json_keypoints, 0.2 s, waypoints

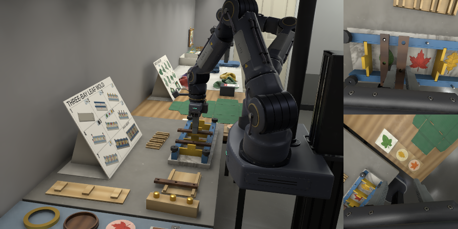R 242 -562 312, 0 0 -100, -71 -71 0, 57. L 309 -119 94, 0 1 -100, -3 -100 -1, 19. Base. Camera 187 1147 570, 16 -94 -31, -98 -18 3
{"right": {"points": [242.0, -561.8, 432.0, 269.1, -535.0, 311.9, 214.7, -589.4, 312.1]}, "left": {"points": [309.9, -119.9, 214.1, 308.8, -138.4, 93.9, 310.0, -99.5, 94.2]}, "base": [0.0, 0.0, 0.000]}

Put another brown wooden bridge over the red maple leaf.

{"right": {"points": [241.9, -561.5, 432.1, 269.0, -534.8, 312.0, 214.6, -589.1, 312.2]}, "left": {"points": [308.8, -164.6, 208.7, 308.7, -174.1, 88.7, 309.3, -154.1, 88.8]}}
